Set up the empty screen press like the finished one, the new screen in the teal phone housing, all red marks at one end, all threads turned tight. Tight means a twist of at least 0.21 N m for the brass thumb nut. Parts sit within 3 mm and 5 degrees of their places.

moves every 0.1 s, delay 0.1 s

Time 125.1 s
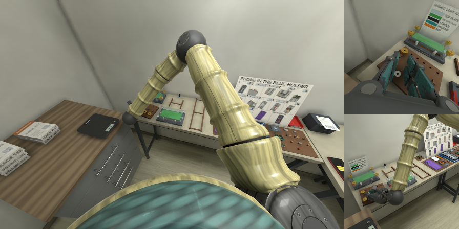C546 R436649415492547588600500509022e520534374 E481546

R500504499500495500500
R500508499500491500500
R500509499500493500500
R500507500500497500500
R499505500
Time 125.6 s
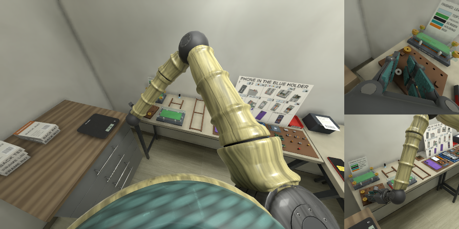C546 R436652415484547587598500518022e522534374 E481546

hold
hold
R500501500500499500496
R500501500500499499500
hold
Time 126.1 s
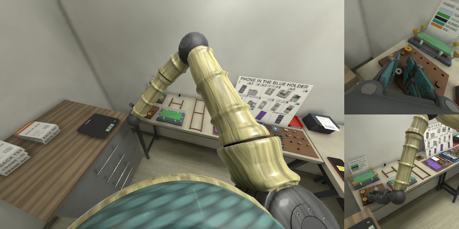C546 R436652415484547587598499519018e522535375 E481546

hold
R499501500500500500497
hold
hold
hold
R500501499499501500496
